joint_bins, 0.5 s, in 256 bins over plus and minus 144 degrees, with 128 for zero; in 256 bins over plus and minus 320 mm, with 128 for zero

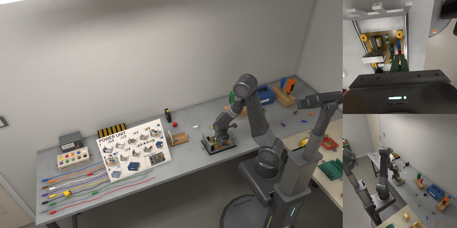R joints -38 34 118 4 27 -56, 354 158 54, 0 4 -100, -100 0 0, 4. Torso joints 503. Base. Camera -724 793 1470, 71 -20 -67, -34 -94 -8

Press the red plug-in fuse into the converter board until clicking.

128 128 128 128 127 128 0 128 128 128 128
